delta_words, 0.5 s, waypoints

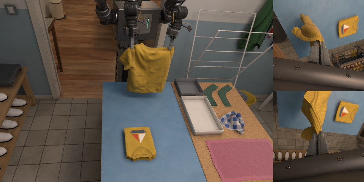R 34 588 1012, 9 98 -20, 52 -22 -83, 2. L 278 589 1042, -5 98 -21, -32 -21 -92, 2. Base. Camera 1889, 8 68 73, 99 -11 0

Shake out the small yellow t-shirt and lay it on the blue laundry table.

R left 1 down 6 away 11 tipaway 0 open 1 L left 1 down 6 away 11 tipaway 0 close 1 B500500500
